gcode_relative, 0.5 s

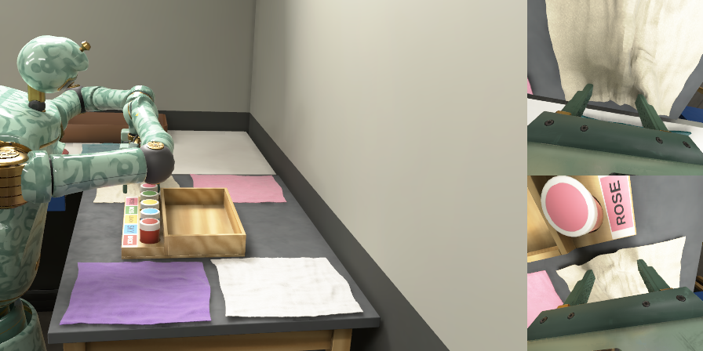R 418 151 37, 1 0 -100, -100 -1 -1, 76. L 414 340 32, 0 -1 -100, -100 1 0, 76. Base. Camera 417 -1481 585, 19 94 -29, 98 -18 6

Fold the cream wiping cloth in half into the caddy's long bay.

T1 G91 G1 X7.8 Y1.5 Z9.7 A0.1 B1.4 C-0.5 S49.9
T2 G91 G1 X6.5 Y0.7 Z9.9 A0.0 B0.6 C0.0 S50.1
